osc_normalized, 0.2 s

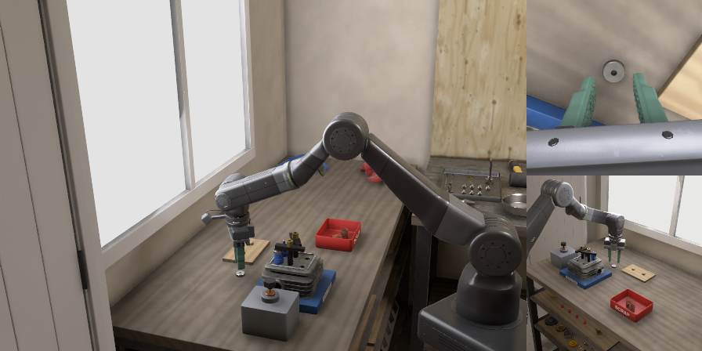R 618 373 45, 0 0 -100, 93 -38 0, 37. Base. Camera -633 1105 785, 79 -52 -31, -56 -83 -4

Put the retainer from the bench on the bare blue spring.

[0.003, 0.002, -0.013, 0.000, 0.000, 0.000, 0.32, 0.000, 0.000, 0.000]
